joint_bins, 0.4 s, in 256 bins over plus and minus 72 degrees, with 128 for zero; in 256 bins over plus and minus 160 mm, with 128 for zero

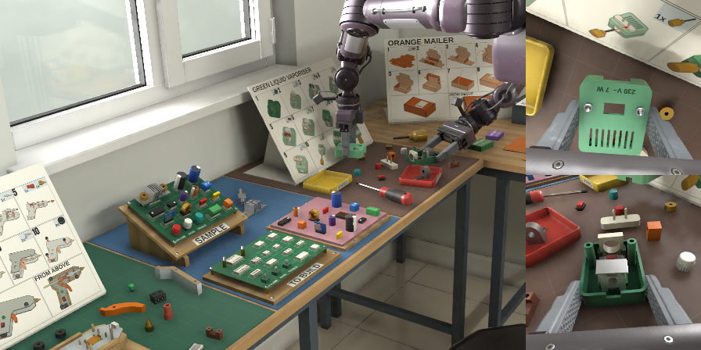R joints 61 48 -121 85 13 27 -125, 451 -84 758, 21 87 -44, 97 -23 -1, 65. L joints 88 15 -121 62 -60 12 -8, 576 135 806, 0 0 -100, 52 -85 0, 65. Torso joints 742. Base. Camera -827 1508 1478, 75 -56 -36, -62 -78 -6

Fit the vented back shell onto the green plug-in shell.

128 128 128 128 128 128 128 129 131 130 132 134 123 126 137 129 128 128 128 128
